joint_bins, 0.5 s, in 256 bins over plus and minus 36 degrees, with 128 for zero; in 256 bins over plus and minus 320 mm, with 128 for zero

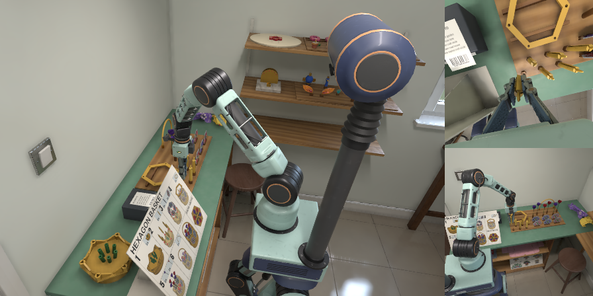R joints 16 41 -27 102 27 43 -56, 433 -296 129, 0 0 -100, -2 -100 0, 14. Torso joints 381. Base. Camera 141 705 970, 10 -83 -55, -99 -15 6

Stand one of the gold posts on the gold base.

71 137 113 102 135 151 222 1 128 128 128 128
